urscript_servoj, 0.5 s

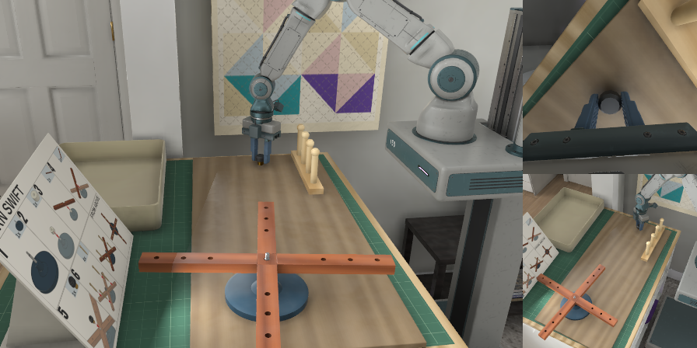R joints 34 51 9 102 -14 28 -65, 520 -233 834, 1 0 -100, -76 65 -1, 33. Torso joints 585. Base. Camera 734 1203 1418, -14 -91 -40, -99 14 1
servoj([0.5877, 0.8855, 0.1556, 1.7738, -0.2445, 0.4941, -1.1402])
rq_move(180)
set_torso([0.585])
set_base([0.000, 0.000, 0.0000])

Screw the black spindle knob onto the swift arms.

servoj([0.5995, 0.8348, 0.1768, 1.7892, -0.2491, 0.5328, -1.1670])
rq_move(254)
set_base([0.000, 0.000, -0.0003])
